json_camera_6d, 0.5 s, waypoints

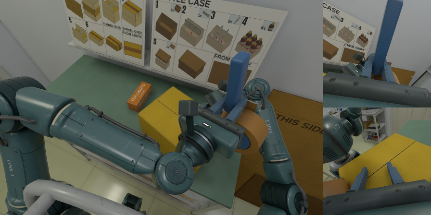R 106 50 540, -83 49 26, -28 -78 55, 50. L 160 -14 358, 69 -59 41, 70 42 -58, 22. Base. Camera 679, -1 -57 -82
{"right": {"position": [0.106, 0.050, 0.540], "rotation": [-0.473, -0.387, -0.792, -0.284, -0.784, 0.553], "gripper": 0.050}, "left": {"position": [0.160, -0.014, 0.358], "rotation": [-0.170, -0.690, -0.703, 0.703, 0.415, -0.578], "gripper": 0.022}, "base": [0.000, 0.000, 0.000]}

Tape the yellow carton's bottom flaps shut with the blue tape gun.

{"right": {"position": [0.107, 0.054, 0.546], "rotation": [-0.493, -0.385, -0.780, -0.274, -0.782, 0.560], "gripper": 0.050}, "left": {"position": [0.161, -0.014, 0.366], "rotation": [-0.160, -0.676, -0.719, 0.714, 0.424, -0.557], "gripper": 0.009}, "base": [0.000, 0.000, 0.000]}
